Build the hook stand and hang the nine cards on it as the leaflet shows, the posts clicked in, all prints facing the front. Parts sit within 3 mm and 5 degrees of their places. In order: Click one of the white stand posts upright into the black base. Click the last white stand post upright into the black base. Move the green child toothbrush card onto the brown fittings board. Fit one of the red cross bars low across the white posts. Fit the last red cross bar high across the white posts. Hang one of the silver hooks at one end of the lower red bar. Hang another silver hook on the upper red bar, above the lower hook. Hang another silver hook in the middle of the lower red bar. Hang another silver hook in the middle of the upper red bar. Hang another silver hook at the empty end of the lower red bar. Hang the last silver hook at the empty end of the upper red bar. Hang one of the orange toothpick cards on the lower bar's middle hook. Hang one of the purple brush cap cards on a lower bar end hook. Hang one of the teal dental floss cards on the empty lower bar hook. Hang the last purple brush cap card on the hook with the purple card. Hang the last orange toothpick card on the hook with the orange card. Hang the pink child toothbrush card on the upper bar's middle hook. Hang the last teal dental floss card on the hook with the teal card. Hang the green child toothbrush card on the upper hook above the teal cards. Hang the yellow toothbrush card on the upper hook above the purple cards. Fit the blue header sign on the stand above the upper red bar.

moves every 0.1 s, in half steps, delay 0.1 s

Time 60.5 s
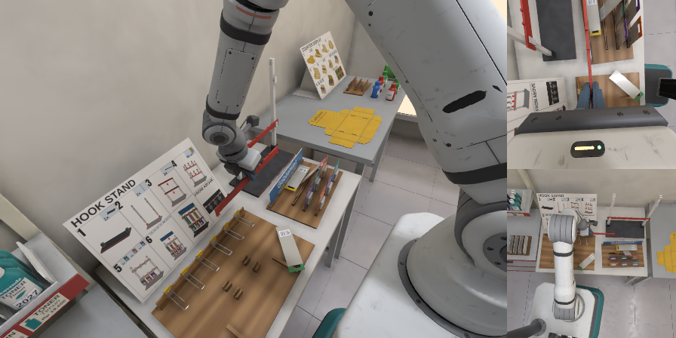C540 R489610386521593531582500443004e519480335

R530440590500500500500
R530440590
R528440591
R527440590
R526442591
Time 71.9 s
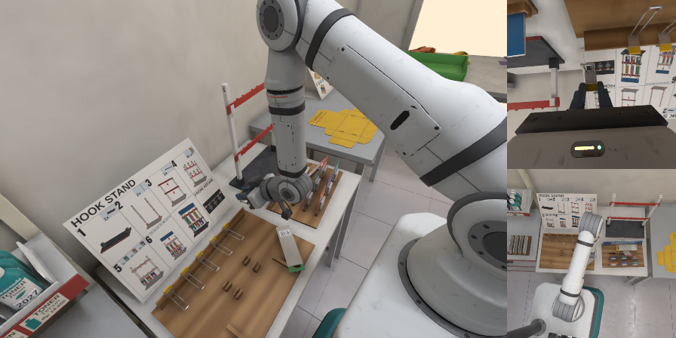C540 R478635393432555548442500419021e520509367

R553464589
R554468591499500498500
R553470592
R553472592
R553474592500502500500
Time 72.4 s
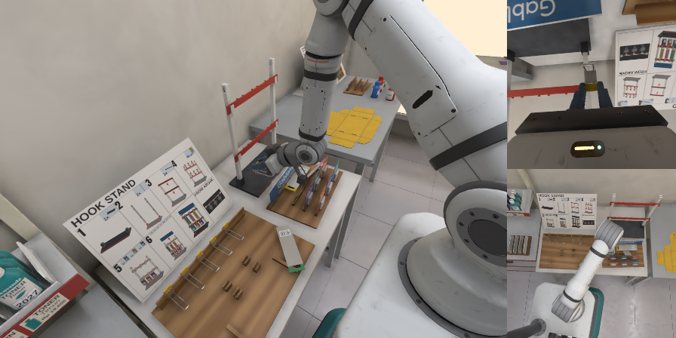C540 R491626415432556548442500418021e537503372

R551476593
R551476593
R551476593
R549478594
R546478597499500498500
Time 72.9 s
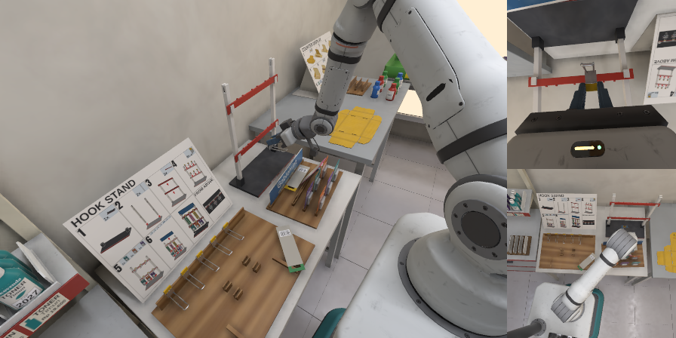C540 R505620441433556548442500419021e552502376

R542480597
R531484592
R515488581
R488500563
R469508544
